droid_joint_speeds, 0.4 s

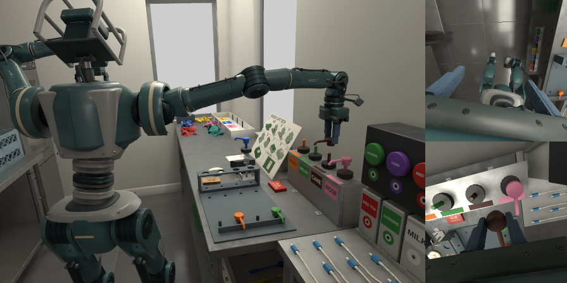R joints 12 106 -49 34 129 -85 8, 152 -812 303, 0 1 -100, -97 -26 0, 34. L joints 142 41 -102 112 134 -97 70, 324 143 487, 0 0 -100, 0 -100 0, 110. Torso joints 476. Base. Camera -843 -476 595, 96 9 -28, 8 -100 -5

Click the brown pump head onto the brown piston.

[0.06, 0.03, -0.07, 0.05, 0.02, 0.03, 0.01, 0.72, 0.00, 0.01, 0.00, 0.01, 0.00, 0.00, 0.00, 0.00, 0.000, 0.122, -0.063, -0.001]
